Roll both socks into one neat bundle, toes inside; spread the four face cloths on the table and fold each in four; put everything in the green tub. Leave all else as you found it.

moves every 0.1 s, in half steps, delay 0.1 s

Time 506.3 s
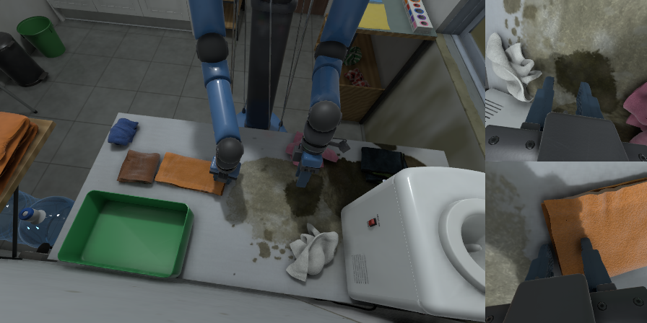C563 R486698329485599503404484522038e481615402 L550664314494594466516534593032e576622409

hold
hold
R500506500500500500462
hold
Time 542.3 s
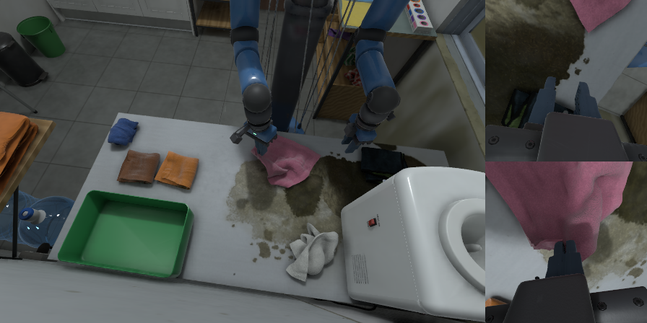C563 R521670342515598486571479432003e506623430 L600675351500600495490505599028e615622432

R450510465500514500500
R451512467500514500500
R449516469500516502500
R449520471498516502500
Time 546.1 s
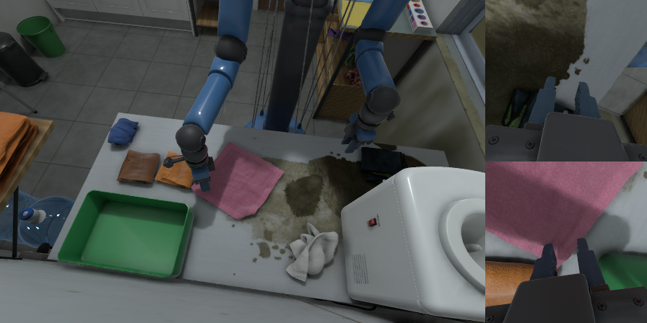C563 R472686319505598480527480406030e496618405 L600675351500600495490505599028e615622432

L487502496500504500500
L472504493500510500500
L455506489498516500500
R500500502500502500500 L442508487498518500500
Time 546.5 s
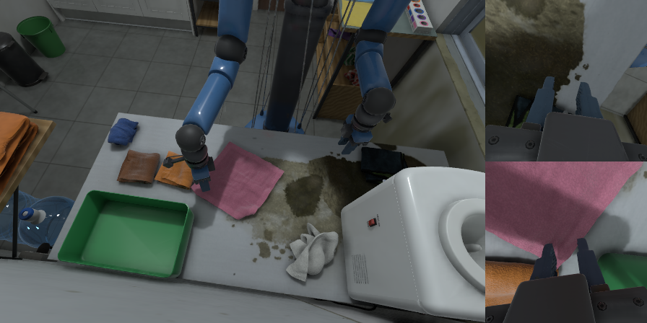C563 R472686319505598480527479406030e495618405 L594676350500600494497506600031e616623430

R505496513500506500500 L438506484500520500500
R512494528502512500500 L436506484500520500500
R521492547504522501500 L436508484500520500500
R528490560504528501500 L438508486498522502500
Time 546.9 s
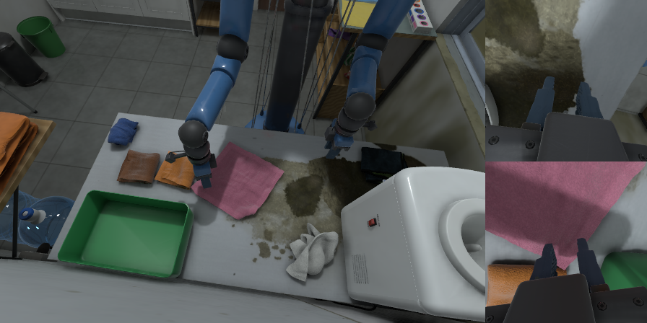C563 R474685323504598481520480404030e497619408 L582678347500600494510506599031e615623424

R529490566504530499500 L438508486498522502500
R527490564506530499500 L438508484500520500500
R529492564506532501500 L436508484500522500500
R529498564506532501500 L436508484498522502500
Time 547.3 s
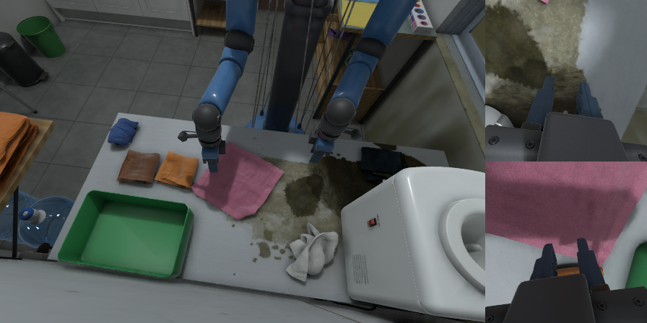C563 R480683337499599484497484401030e502623422 L568680343499600494526506596031e611624416

R529506564504532499500 L438512484498522502500
R529514564504532499500 L438516484498522500500
R527524562506532499500 L442522485500518500500
R526530560505530497500 L446530486498514502500
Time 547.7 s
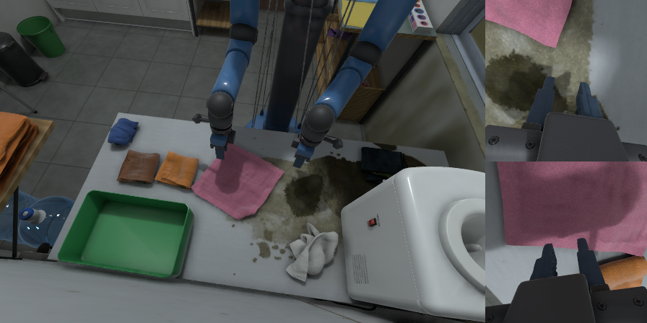C563 R487685351496599488473487405030e506624435 L554683340498600493542507590031e605623408

R526532558504532497500 L448536486498514502500
R525532556504530499500 L453538487498514500500
R520526547504524499500 L464532491498512500500
R515518534502518498500 L474524493498508502500
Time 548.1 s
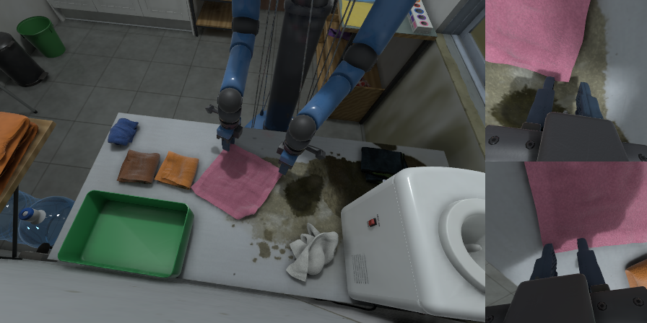C563 R492692363495600492452491413030e508623445 L544691337496600493551508585031e598621401

R507508517 L487512496
R503502505500502500500 L498504498500502500500
L500500500
hold
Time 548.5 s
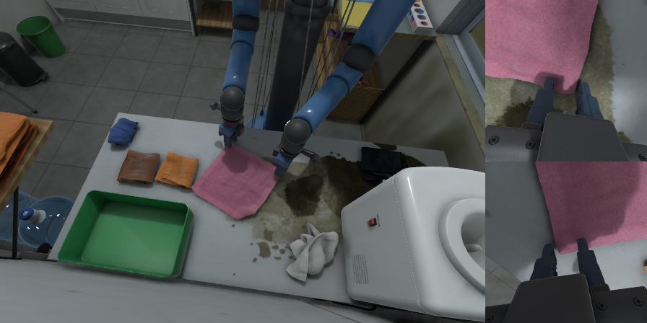C563 R494693367495600493446491416030e508622449 L541694336496600493554509584031e596620399

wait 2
R500504500 L502504500
R500510500 L502510500
R500518502 L502516502
R501522504 L502520502
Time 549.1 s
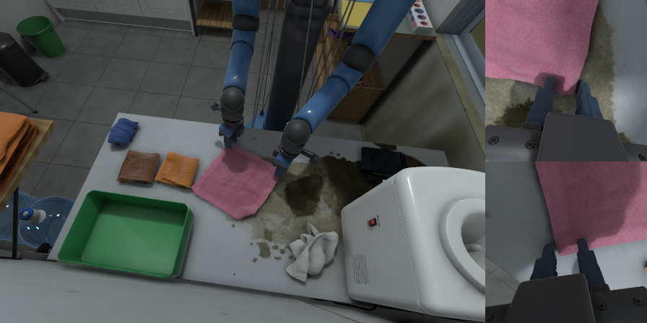C563 R494694367495600493447491416030e508623449 L541695336496600493554509584031e596620399

R500518502 L500518500
R500512500 L500512500
R500506500 L500506500
hold
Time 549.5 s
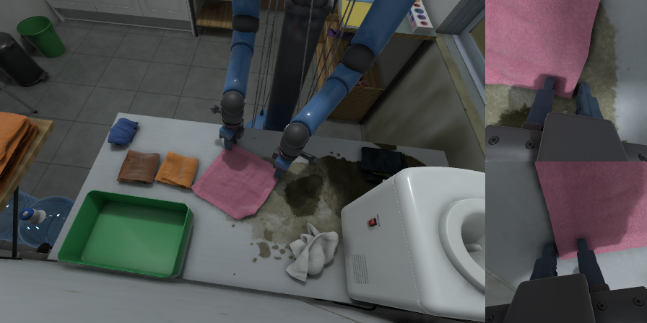C563 R494698367495600493447491416030e508623449 L541699336496600493554509584031e595620398

hold
R500502500500500500470 L500504502500500500469
hold
hold
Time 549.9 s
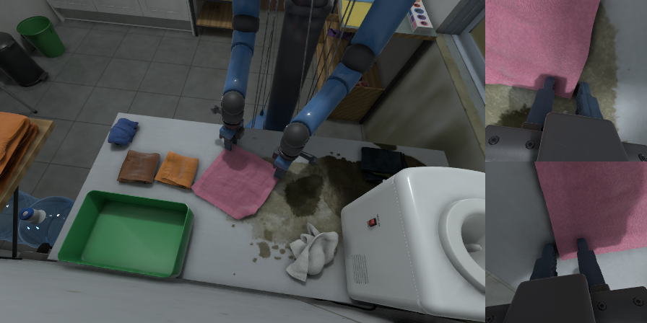C563 R494699367495600492447491416028e508623449 L541699336495600492554509584031e595620399

hold
R500502500
hold
L502506502
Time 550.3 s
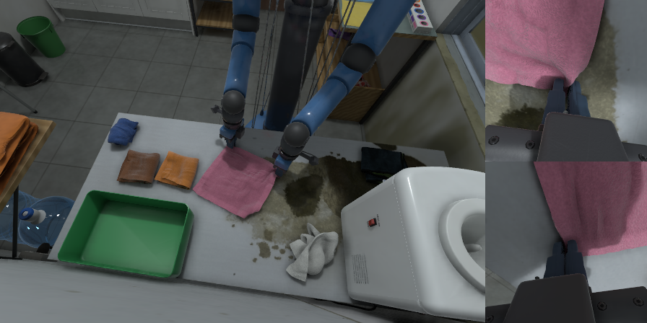C563 R494698367495600492447490416006e508622449 L541698336495600492554510584009e595620399

hold
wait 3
R498500500 L502498500
R498490498 L500490498500500500500
R495480497500500502500 L497482496
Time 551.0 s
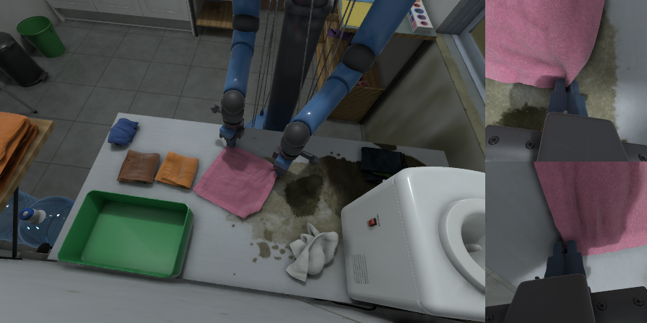C563 R494697367495600492447490416004e508623449 L541697336495600492554509584004e596620399

R495474495498500502500 L497472495498500500500
R495468493 L497466495
R495466495498500500500 L497466495498500502500
R497472495 L497472495496500503500
